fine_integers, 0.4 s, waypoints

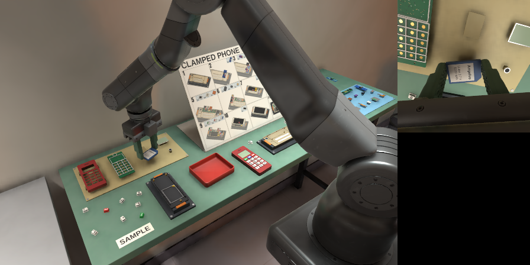R 581 239 48, 0 0 -100, 35 -94 0, 49. Base. Camera -87 442 594, 70 -41 -58, -53 -85 -4
58071,23899,4845,30872,5562,3,4910,0,0,0

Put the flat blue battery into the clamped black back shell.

49397,24619,6278,27003,15139,-279,4524,-5,-1,1
